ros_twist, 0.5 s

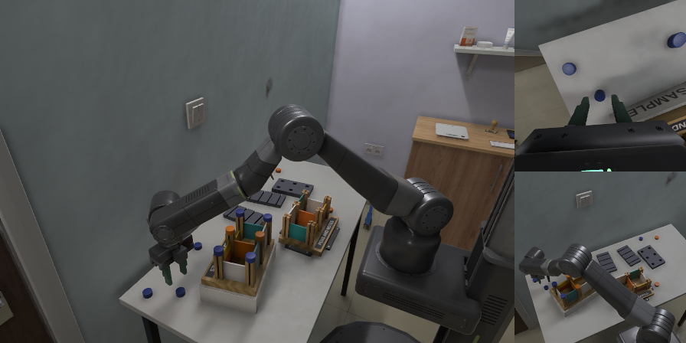R 620 363 65, 0 0 -100, -19 -98 0, 41. Base. Camera 121 838 747, 41 -78 -47, -89 -46 1

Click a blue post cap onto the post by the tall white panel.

twist: {linear: {x: -0.018, y: 0.007, z: -0.027}, angular: {x: 0.00, y: 0.00, z: -0.14}}
gripper: {position: 0.041}
cmd_vel: {linear: {x: 0.000, y: 0.000}, angular: {z: 0.000}}
